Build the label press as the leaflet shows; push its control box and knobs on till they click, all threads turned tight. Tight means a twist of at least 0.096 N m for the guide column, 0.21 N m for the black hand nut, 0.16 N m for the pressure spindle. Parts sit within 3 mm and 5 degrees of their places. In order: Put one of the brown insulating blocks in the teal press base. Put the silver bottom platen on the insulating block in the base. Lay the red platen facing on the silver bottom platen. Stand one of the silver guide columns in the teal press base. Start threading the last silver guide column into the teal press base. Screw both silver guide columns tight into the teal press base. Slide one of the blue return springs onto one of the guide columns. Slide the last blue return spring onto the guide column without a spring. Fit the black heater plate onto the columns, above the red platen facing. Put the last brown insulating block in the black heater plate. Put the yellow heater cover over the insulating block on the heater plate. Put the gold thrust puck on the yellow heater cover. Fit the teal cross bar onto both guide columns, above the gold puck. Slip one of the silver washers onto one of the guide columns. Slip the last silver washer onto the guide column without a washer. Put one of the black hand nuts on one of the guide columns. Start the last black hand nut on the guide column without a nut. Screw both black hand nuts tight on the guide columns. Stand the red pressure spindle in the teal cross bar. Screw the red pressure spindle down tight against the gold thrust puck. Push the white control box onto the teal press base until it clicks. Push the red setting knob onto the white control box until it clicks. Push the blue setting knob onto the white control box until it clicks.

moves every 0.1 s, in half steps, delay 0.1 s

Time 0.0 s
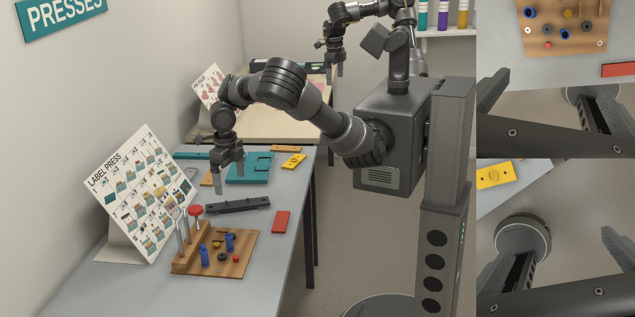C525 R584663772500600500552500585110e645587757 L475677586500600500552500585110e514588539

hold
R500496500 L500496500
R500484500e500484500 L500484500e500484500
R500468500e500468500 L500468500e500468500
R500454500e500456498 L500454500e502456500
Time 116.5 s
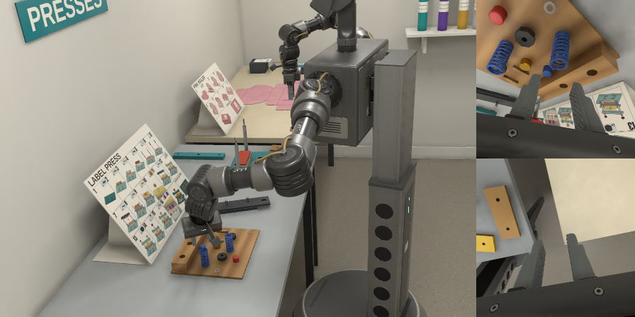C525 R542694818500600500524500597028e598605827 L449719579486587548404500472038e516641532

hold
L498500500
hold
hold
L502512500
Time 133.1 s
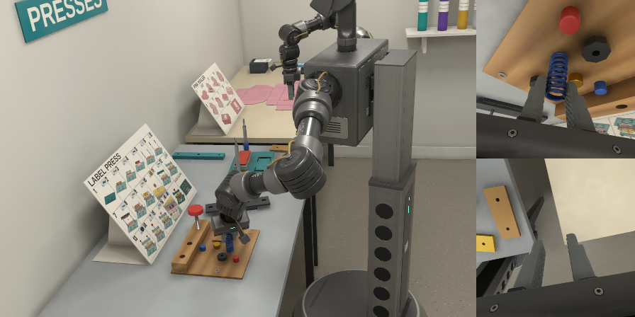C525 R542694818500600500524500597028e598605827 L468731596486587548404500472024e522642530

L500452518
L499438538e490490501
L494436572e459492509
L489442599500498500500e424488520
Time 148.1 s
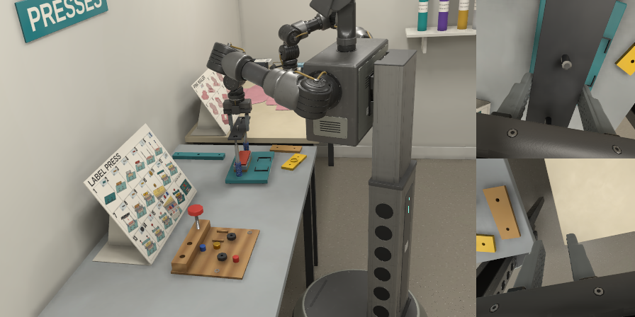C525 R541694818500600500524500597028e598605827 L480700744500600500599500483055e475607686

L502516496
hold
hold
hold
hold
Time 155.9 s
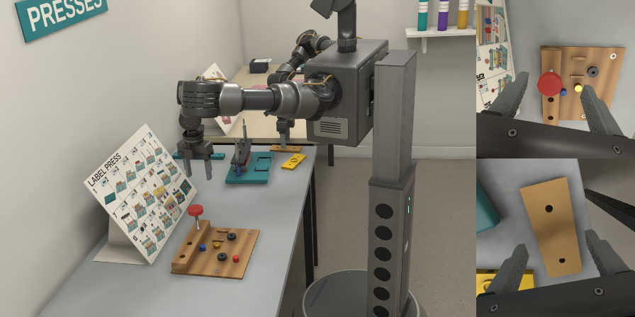C525 R530736784500600500531500595072e565633820 L447691632500600501590500456067e463605575

L432498432498506502500
L448498455498504502500
L468498475
L485498491
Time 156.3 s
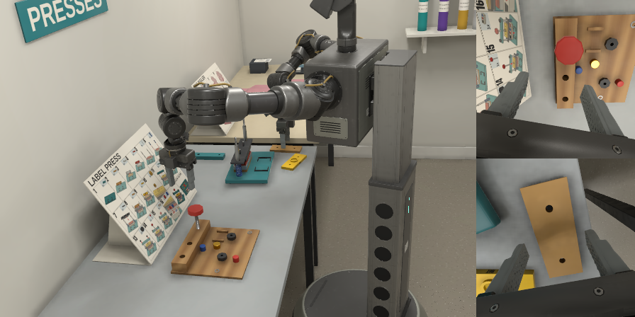C525 R529736784500600500531500595072e565633820 L433691616500600501588500452067e467607568

L494498497500500500500
hold
hold
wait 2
L500500502
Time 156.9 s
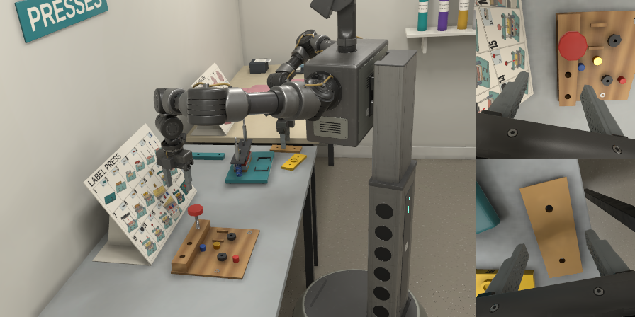C525 R529736784500600500531500595072e565633820 L432691615500600501588500452067e467607568

hold
L500500502
hold
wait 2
R502508502
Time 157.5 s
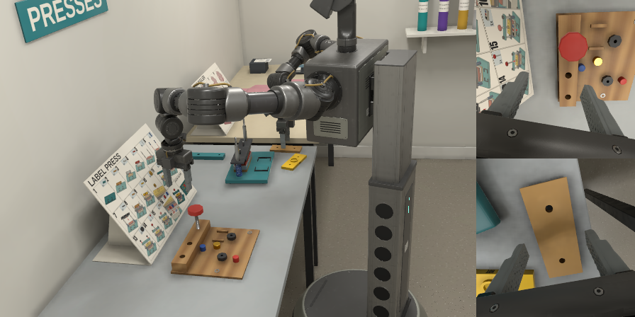C525 R529736784500600500531500595072e565633820 L432691616500600501588500452067e466607568

R502516502500502500500
R502524502
R500526500
R500524500
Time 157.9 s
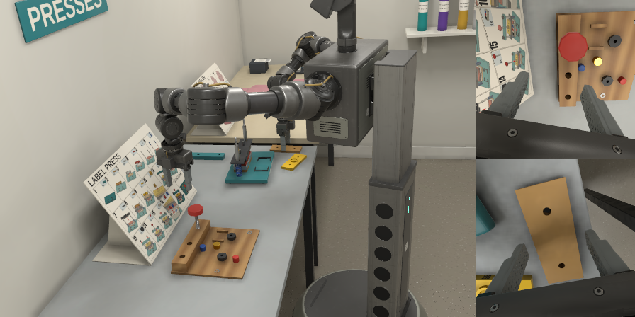C525 R530740785500600500532500595072e565635820 L432691616500600501588500452067e466607568

R500518500
R500510500
hold
L500500500
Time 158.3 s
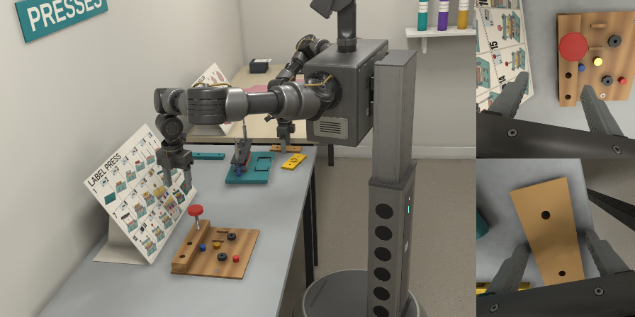C525 R530743785500600500532500595072e565638820 L432691616500600501588500452067e466607568

hold
R500500500500500500460
R500500500500500500460
R500500500500500500460
R502500500500500500460
R502500500500500500460
R500500500500500500490
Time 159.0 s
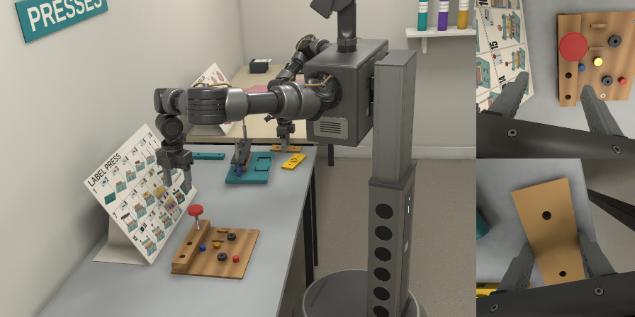C525 R530743785500600500532500595054e565638820 L432691616500600501588500452067e466607568

R500500500500500500490
R500500500500500500490
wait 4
R500486500
R500472498500498500500
R493452489500492502500
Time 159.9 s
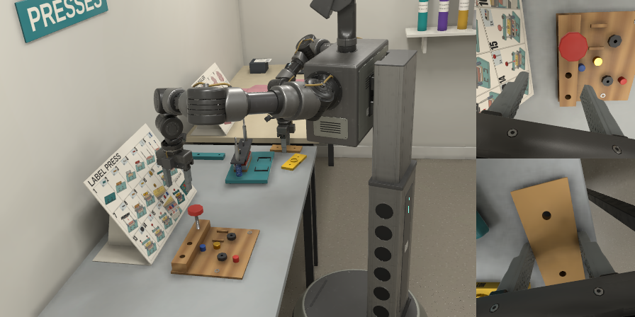C525 R530743785500600500532500595054e565638820 L432691616500600501588500452067e466607568

R488438477500482500500
R478438458500468500500e461452483
R467446441500456500500
R458444424500442498500
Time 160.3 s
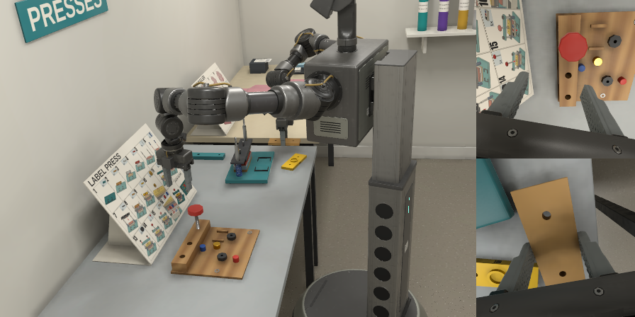C525 R527731780500600500519500598054e562630819 L432691616500600501588500452067e466607568

R451436412500432498500
R450434407500428500500
R446434405500426500500e424444431
R441440415500426500500e430446426
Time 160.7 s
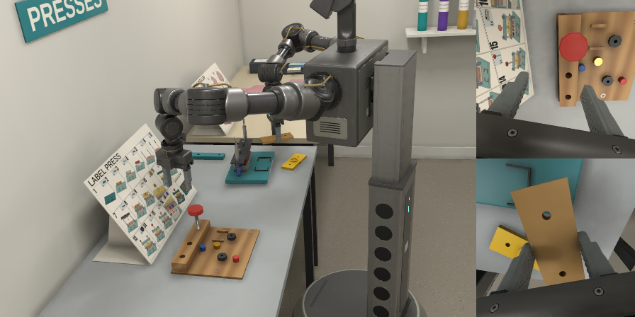C525 R517719763500600500472500596054e546621808 L431691616500600501588500452067e466607568

R432446424500424500500e438450424
R418462445500424500500e448464429
R409476464500424500500
R403488482500428500500
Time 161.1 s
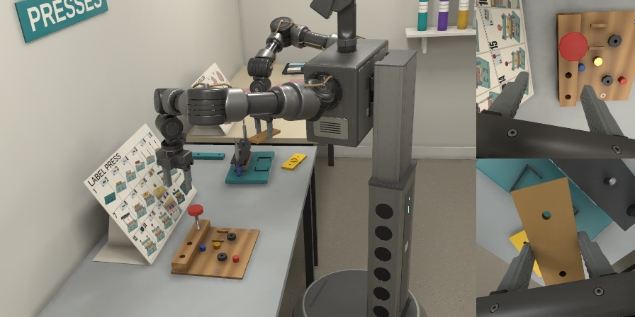C525 R503708747501600500426500568054e533611792 L432691616500600501588500452067e466607568

R408498492500436502500
R424508495500448502500
R444518497500462502500
R470526499500478502500
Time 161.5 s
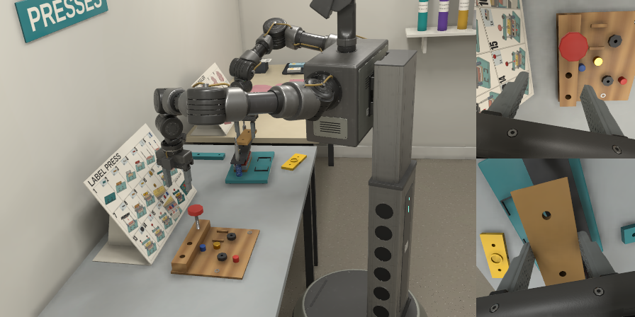C525 R485707744501600500404501527054e525610780 L431691616500600501588500452067e466607568

R490528503
R500518502
R502504500500500500500
hold
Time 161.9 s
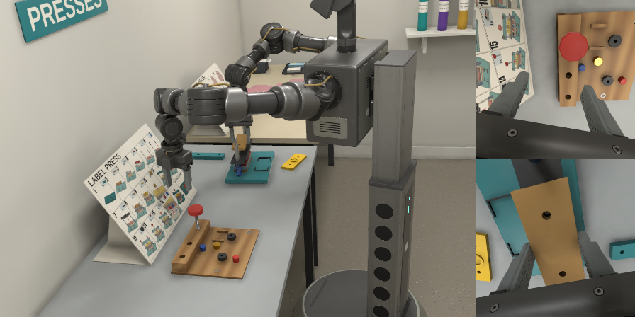C525 R480712744500600500402500518054e523613778 L431691616500600501588500452067e466607568

R500498500
hold
hold
R502502500
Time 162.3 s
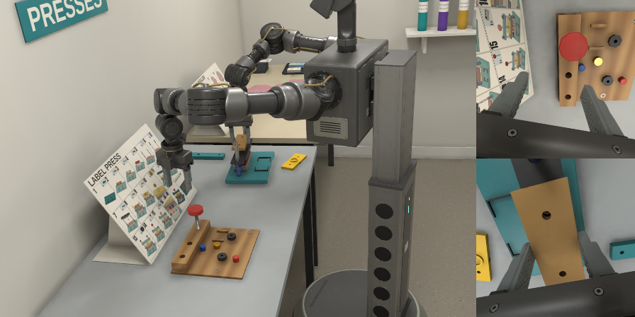C525 R480712744500600500402500517054e523613778 L432691616500600501588500452067e466607568

R502506498
R502510498
R500510500
R500510500
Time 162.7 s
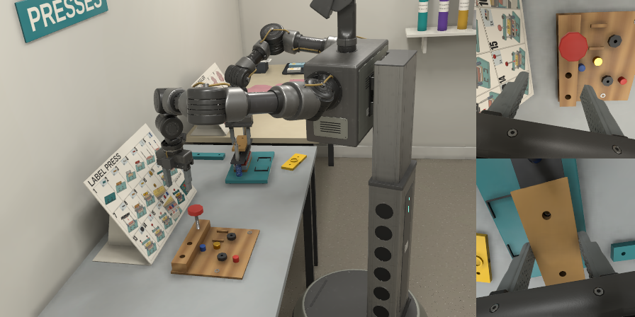C525 R481714744500600500402500517054e523614778 L432691616500600501588500452067e466607568

R500508500
R500510500
R500510500e498504498
R500510500e498504498
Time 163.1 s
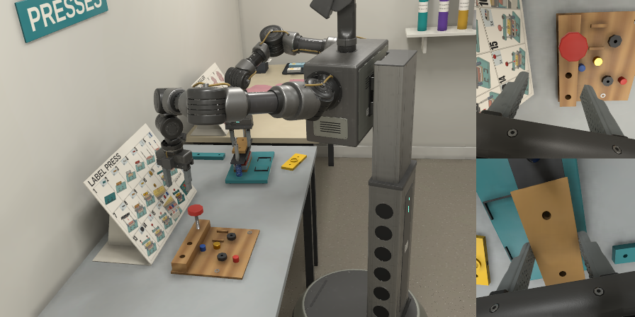C525 R481716744500600500402500517054e522616777 L432691616500600501588500452067e466607568

R500510500e498504498
R502510500e498508498
R502510500e498506498
R500510500
